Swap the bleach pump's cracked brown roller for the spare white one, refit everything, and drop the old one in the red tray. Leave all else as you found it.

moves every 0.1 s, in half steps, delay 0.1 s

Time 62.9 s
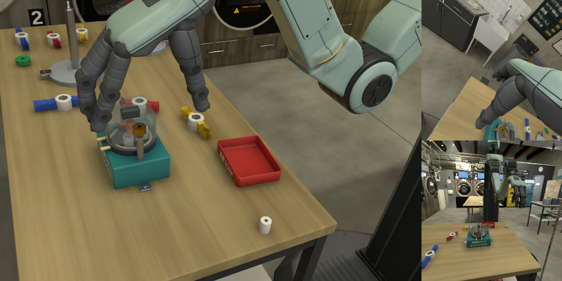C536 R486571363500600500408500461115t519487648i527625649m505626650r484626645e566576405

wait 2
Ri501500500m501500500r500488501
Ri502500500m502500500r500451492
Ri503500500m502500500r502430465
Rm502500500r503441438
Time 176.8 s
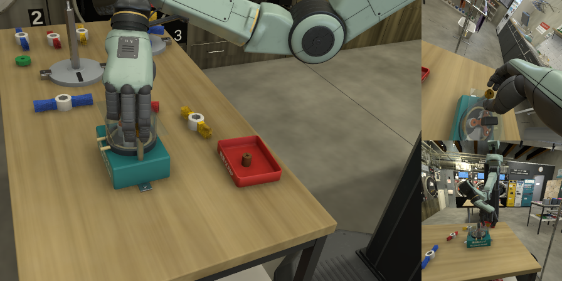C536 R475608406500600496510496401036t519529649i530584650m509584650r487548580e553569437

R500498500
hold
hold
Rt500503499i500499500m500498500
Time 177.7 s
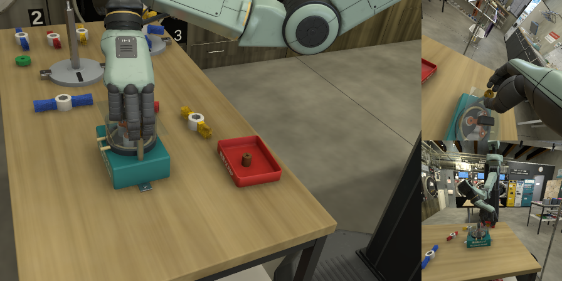C536 R476607406500600496518496402027t519534649i530580650m509579650r487548580e549565436

Rt500504500i500496500m500495500
Rt500499500i500496500m500495500
Ri500496500m500495500
Ri500496500m499500500
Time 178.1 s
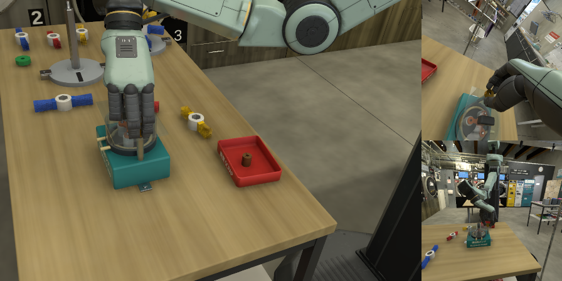C536 R476607406500600496518496402020t519535649i530575650m509573650r487548580e549565436

Rt500505499i500501500m500499499
Rt501509498i500500499m500498498r500500498
Rt501508499r500500496
Rt501505499m500498499
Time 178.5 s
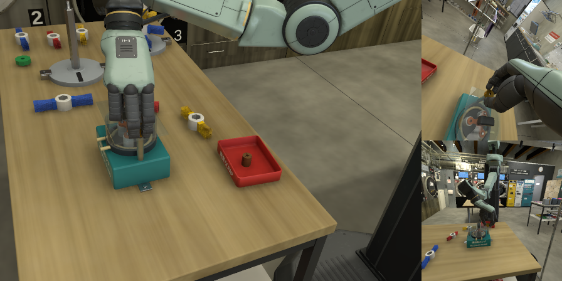C536 R476607406500600496518496402019t519536648i531574650m508572650r487548579e549565436

R502500498500510500500t500506499i500498500m499497499r500500496
R502500498500538500500t501507499i499497500m499496499r500500497
R502500500500562500500t501508498r500500497
R502500500500574500500t502510498i499497499m500496499r500501497
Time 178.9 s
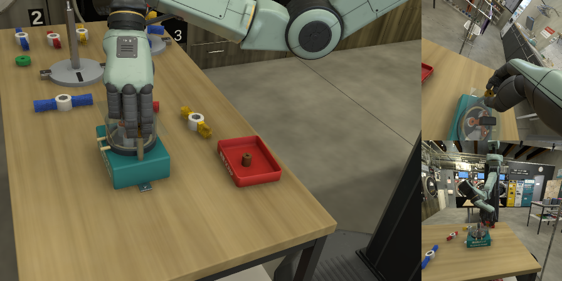C536 R475607406500600496505496400018t519536649i531574650m508572649r487549574e553569437

R500500498500580500500t503511497i500496498m500495498r500501497
R500500498498584500500r500501497
R502500498500582502500r500501497
R502500498500580502500i499496499m500495498
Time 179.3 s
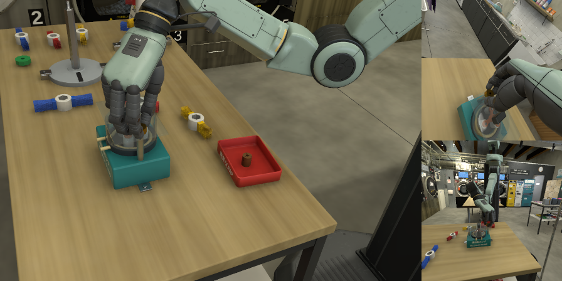C536 R476607407499600496449496414017t518537648i531574649m508572650r487550570e568582436

R501500496500578502500r500501498
R501500496500576500500
R501500496502576500500
R500500498502576500500
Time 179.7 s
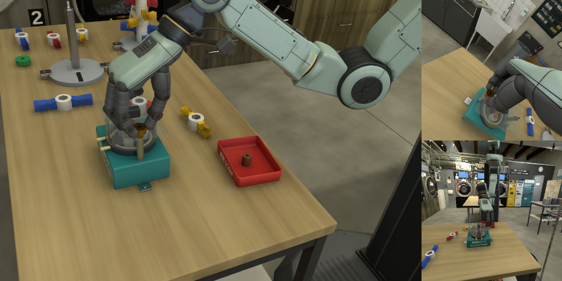C536 R476607407497600498410496457017t517537648i531573649m508572650r487551568e579590431

R501500496502576502500t507511497m499493497r500501500
R501500494502576502500
R499498496502576500500
R498498498502578500500
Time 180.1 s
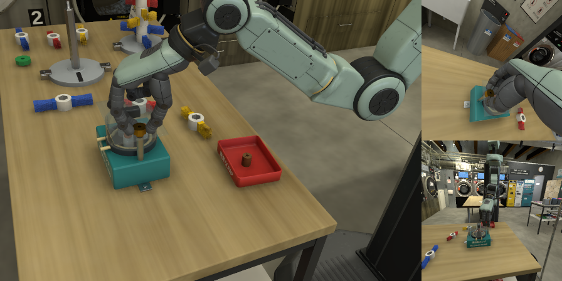C536 R476608406496600500401496513016t518538648i531573649m508572650r487552568e583591424

R498500500502582500500
R498500498500584500500t507510498
R497498495502584500500
R495498495502580500500t509510498i499495499m500497499
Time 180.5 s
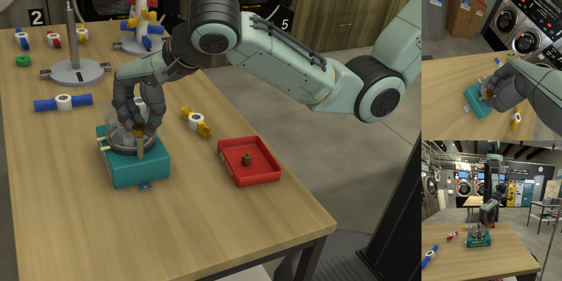C536 R476608407497600502426497567015t516538648i531574649m507570649r487552568e577586415

R496498497502552500500
hold
Rt505510498i499497499m500493498
R500498500
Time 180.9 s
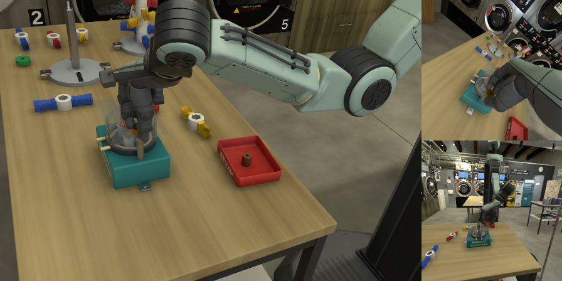C536 R476608406498600504457496590016t519537648i531573649m507572650r487552568e569580410

Rt504508498i499497499m500495498
Rt501503499i500499500m500499499
Rt500500499i501500500m500501500
Rt500499500i500501500
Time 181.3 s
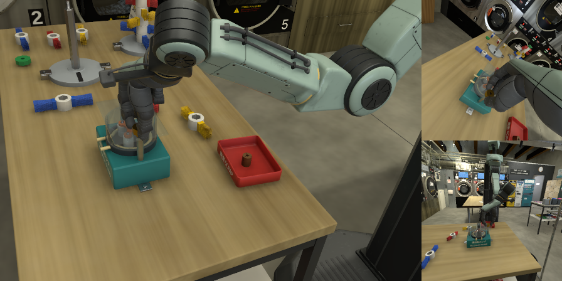C536 R476607406498600504457495590017t519536649i531573650m508572650r487552568e569579410

Rm500501500
Rt501499500i499501500m500501500
Rt501497500i500503500m500503500
Rt501493500i500508500m500509500r500499503
Ri500508500m500509500r500499506
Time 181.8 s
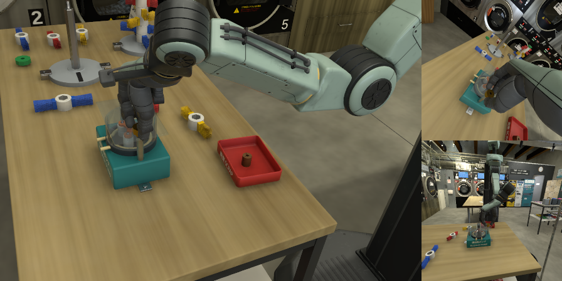C536 R476607406498600504457495590022t519534648i531575650m508575650r487552568e569579410

Rt500497500r500499506
Rr500499506
Rr500499505
R500500500500494500500r500498505
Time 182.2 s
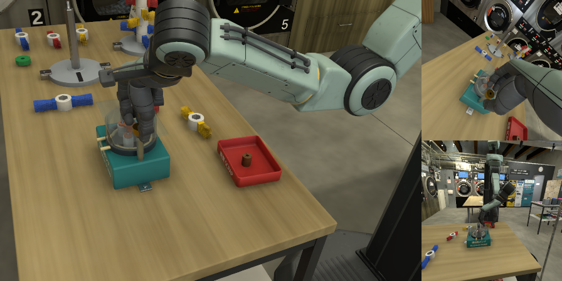C536 R476607406498600504457496590036t519529648i531583650m508584650r487550574e569579410

R500500500500464500500
R502500500500432500500
R504500503500418500500
R502500502500418500500
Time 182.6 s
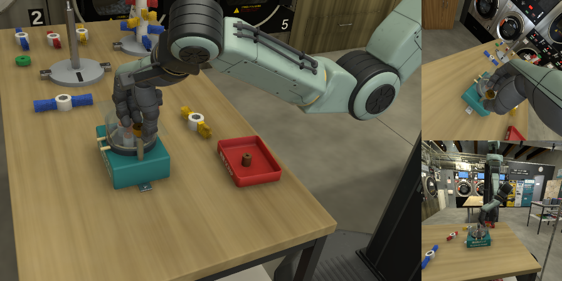C536 R476608406497600503435496576036t519529648i531583650m508584650r487548579e574584413

R500500502500420500500
R500500502498422502500
R500500502498424502500
R500500502498424502500
